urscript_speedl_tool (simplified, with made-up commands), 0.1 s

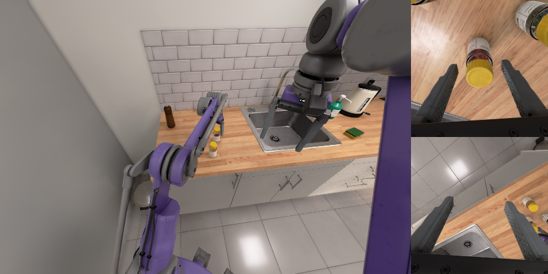R 202 265 254, 0 100 0, -86 0 52, 80. L 71 573 629, 12 99 13, -73 0 68, 68. Camera 1569, 0 71 71, 100 0 0

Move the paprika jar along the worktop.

right: speedl(in_tool([0.000, 0.000, 0.000, 0.00, 0.00, 0.00]), a=5)
right: rq_move(0)
left: speedl(in_tool([0.013, -0.003, 0.094, 0.00, 0.00, 0.00]), a=5)
left: rq_move(38)
